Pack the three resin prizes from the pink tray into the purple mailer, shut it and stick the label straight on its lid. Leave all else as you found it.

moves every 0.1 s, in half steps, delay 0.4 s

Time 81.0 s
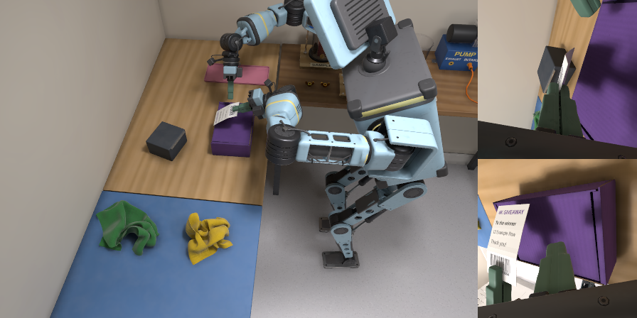C553 R483770530496582443506557582000e549719604 L488764508409540511539592495000e525719429

hold
R497504489 L500508500
R493508473 L500524497e500502506
R482518449500502500500 L503538494500500497500e502496510
R476526427500504500500 L506546494500500494500e500502508
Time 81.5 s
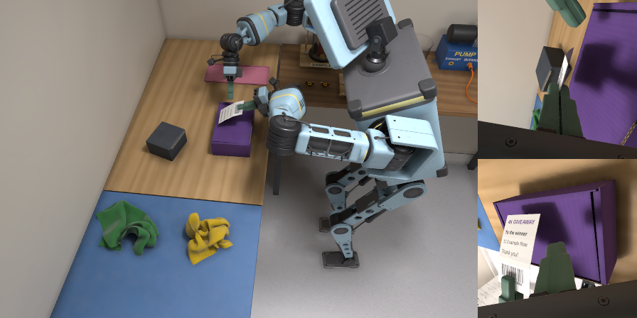C553 R483770530496582443506557582000e549719604 L491765510408539509539592496000e526717434

R478530423 L507548496500500489500e499514504
R481530437500502500500 L511550497500500483500e497520497
R487524459 L513540498498500482500
R495526479500502500500 L511532500498500484500
R498524490 L506520500498500490500
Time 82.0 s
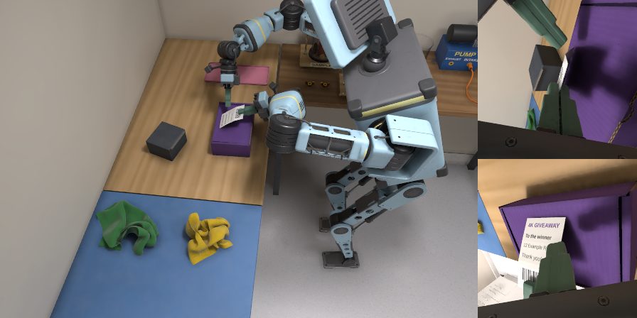C553 R479774519495582443507557582000e543720596 L492772509409541509541591496000e526717436

R498520493
R499514496
R500510497
L501500501
hold
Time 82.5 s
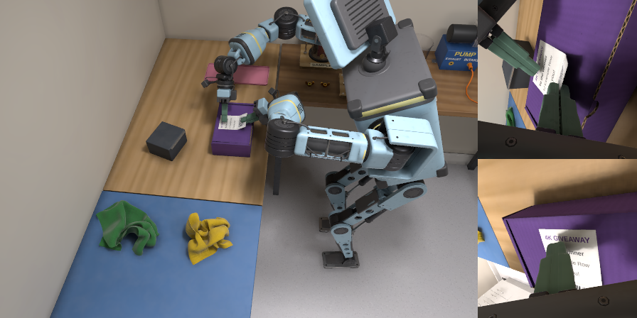C553 R476781509495582443508557582000e538724588 L494782509416553508553585495000e526721435

L501500501500500500514
L500498500
L499496501
L499498501
L499496501
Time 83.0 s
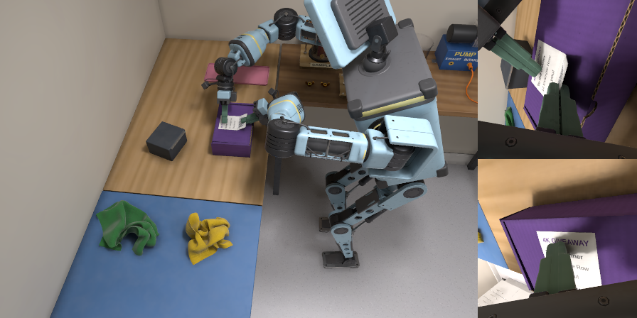C553 R476782509495582443508557582000e538725588 L494782509416553508553585495001e526721435

L508494500
L523494497500500500526
L534490488
L538486478500500497500
R500502497 L531474457500500492500
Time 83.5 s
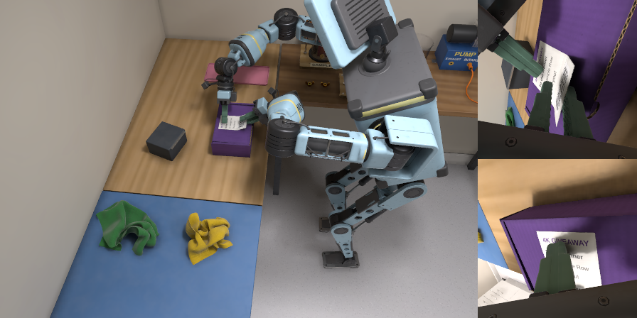C553 R476782509495582443508557582000e538725588 L494782509416553508553585495014e526721435

R504492499 L517462430497500486500
R517484497 L506448416498500484500
R534480497 L504448412497500483500e520448396
R541490495 L505456429497500486500
R538506498 L502468452498498490500
